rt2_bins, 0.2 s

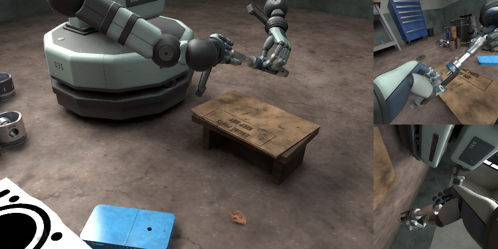R 504 -55 289, 30 85 -42, -90 41 18, 42, tips 13 12 104, 18 66 105, 3 66 105, -10 67 102. L 543 67 239, -13 -61 -78, -93 35 -13, 12, tips 13 -26 104, 18 -48 105, 4 -52 104, -10 -51 102. Camera 970 -806 624, -54 66 -53, 77 64 0

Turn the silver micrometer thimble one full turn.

0 128 128 128 128 128 128 126 128 130 128 128 128 128 128 127 128 128 127 128 128 128 128 128 128 128 255 128 128 128 128 128 128 128 128 128 128 128 128
